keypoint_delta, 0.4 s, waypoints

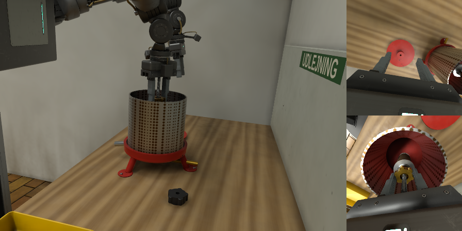R -36 197 854, 0 100 0, 73 0 68, 44. L 40 145 1116, 19 98 -4, -19 -1 -98, 68. Base. Camera 426, 2 28 96, 100 -7 0

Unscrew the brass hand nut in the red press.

R499496500488501489513501513 L499500500 B500500500
